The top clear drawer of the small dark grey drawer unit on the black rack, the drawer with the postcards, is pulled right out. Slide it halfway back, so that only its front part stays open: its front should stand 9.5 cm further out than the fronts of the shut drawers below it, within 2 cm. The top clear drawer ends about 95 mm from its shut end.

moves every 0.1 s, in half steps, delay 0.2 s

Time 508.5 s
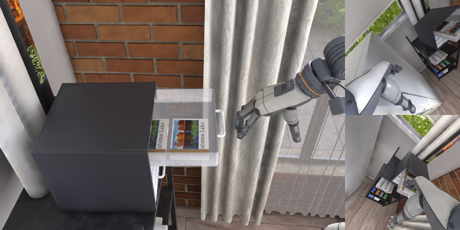C543 R545634377500600501402500518096t515488623i521606624m504606625r487607622l472604602e622623388 L546611295500600501598500482096t515512623i521394624m504394625r487393622l472396602e558580225

hold
R503508510
R507522523500498500500e498536509
R509532534500496500500e521524499
R513540543500496500500e548500484
R518546549500496500500
R519554557500496500500
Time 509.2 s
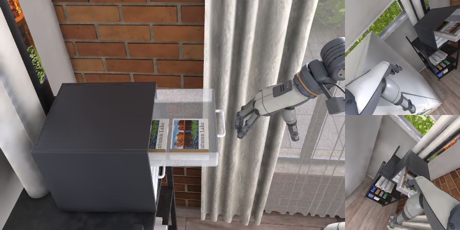C543 R546639383500600500401500516096t515488623i521606624m504606625r487607622l472604602e624628389 L546611295500600501598500482096t515512623i521394624m504394625r487393622l472396602e558580225

R520564569500496500500
R519572577501494498500
R519574577501494498500
R516572575501494498500
R509566570502494501500
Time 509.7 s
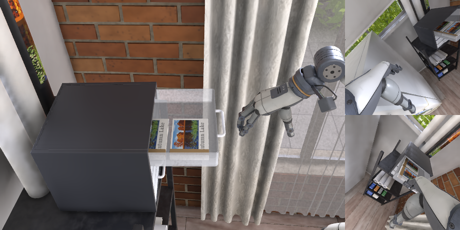C543 R551655400500600500401500511096t515488623i521606624m504606625r487607622l472604602e636627383 L546611295500600501598500482096t515512623i521394624m504394625r487393622l472396602e558579225

R499558560502494501500
R491548551500494500500
R480532535
R473516519501496498500
R470506507
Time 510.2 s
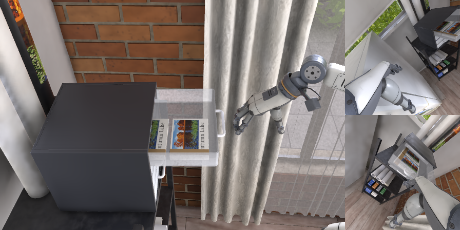C543 R551670417500600499400500505096t515488623i521606624m504606625r487607622l472604602e633631385 L546611295500600501598500482096t515512623i521394624m504394625r487393622l472396602e558579225

R470502502
R480500500
R490498500
hold
hold
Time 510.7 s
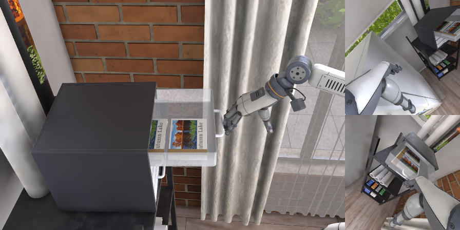C543 R545672418501600500400501504096t515488623i521606624m504606625r487607622l472604602e626633389 L546611295500600501598500482096t515512623i521394624m504394625r487393622l472396602e558579225

R487500500
R473500499m500502500
R457500500
R448500503m500502499
R443500502m500502499
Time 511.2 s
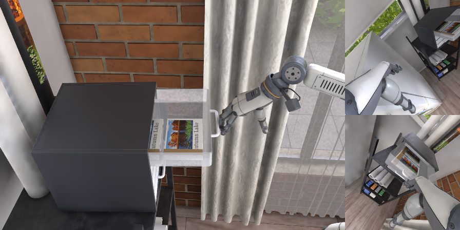C543 R540672418500600500400500504096t515488623i521606624m504606626r487607622l472604602e623634390 L546611295500600501598500482096t515512623i521394624m504394625r487393622l472396602e558579225

R445500503
R456500502
R467500500
R482500501
hold
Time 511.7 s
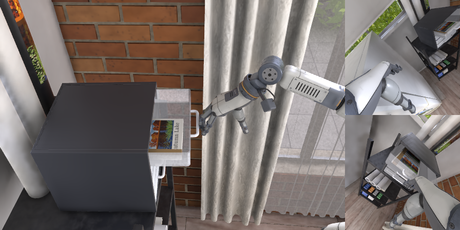C543 R527672419500600500400500504096t515488623i521606624m504607625r487607622l472604602e610639393 L546611295500600501598500482096t515512623i521394624m504394625r487393622l472396602e558579225

hold
hold
R520496497
R542492497
R567488498m500499500
R580484498
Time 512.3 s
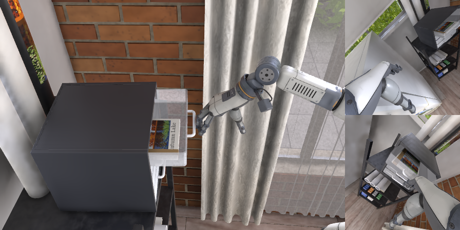C543 R527671419500600500400500504096t515488623i521606624m504607625r487607622l472604602e609639393 L546611295500600501598500482096t515512623i521394624m504394625r487393622l472396602e558579225

R572486498
R552490497
R527496498
hold
hold
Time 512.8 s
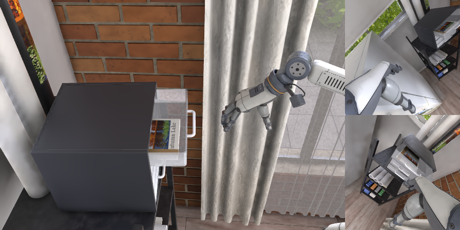C543 R544668418500600500400500504096t515488623i521606624m504607625r487607622l472604602e626632389 L546611295500600501598500482096t515512623i521394624m504394625r487393622l472396602e558579225

hold
hold
hold
R500500500
hold
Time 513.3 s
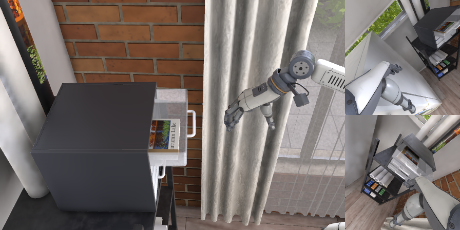C543 R545668418500600500400500504096t515488623i521606624m504607625r487607622l472604602e627632388 L546611295500600501598500482096t515512623i521394624m504394625r487393622l472396602e558579225

hold
hold
hold
hold
hold
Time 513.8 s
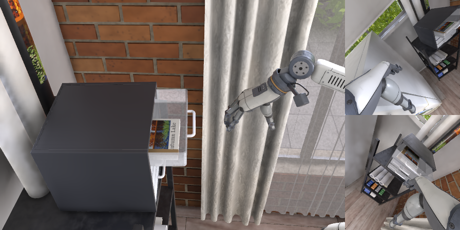C543 R545668418500600500400500504096t515488623i521606624m504607625r487607622l472604602e627632388 L546611295500600501598500482096t515512623i521394624m504394625r487393622l472396602e558579225

done
